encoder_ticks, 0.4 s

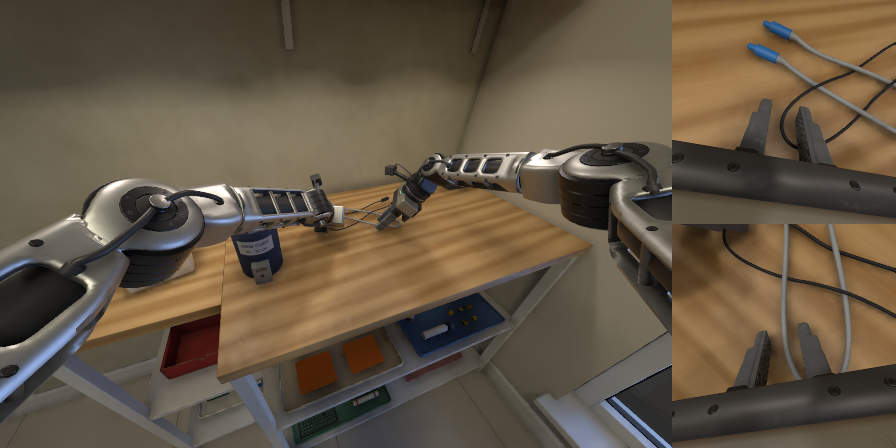R joints 97 37 -123 52 -36 54 -67, 625 -256 21, 25 48 -84, 89 -46 0, 30. L joints 93 -15 -132 41 -99 30 61, 673 -105 17, 70 -24 -67, -32 -95 0, 27. Torso joints 309. Base. Head -12 35. Camera 126 -18 398, 80 -16 -58, -20 -98 0
3148,2466,654,2643,1644,2664,1284,30,3107,1878,549,2518,923,2386,2744,27,309,0,0,2048,1916,2451

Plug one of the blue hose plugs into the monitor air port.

3148,2466,654,2643,1644,2664,1284,0,3107,1877,549,2518,923,2386,2744,0,309,0,0,2048,1916,2451
